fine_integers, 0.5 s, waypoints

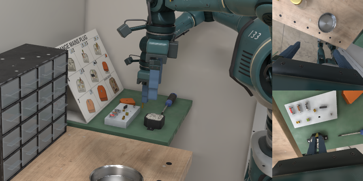R 430 -303 93, 1 0 -100, -17 -98 0, 8. L 364 262 341, 0 0 -100, 0 -100 0, 110. Base. Camera 304 1292 694, 10 -94 -34, -99 -13 7
42951,-30251,9330,31287,-2743,113,789,36423,26176,34146,31412,17,9,11000,0,0,0

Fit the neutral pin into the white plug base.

37618,-26918,7806,31275,-2879,113,0,36428,26166,34117,31416,18,8,11000,-18,-11,-1
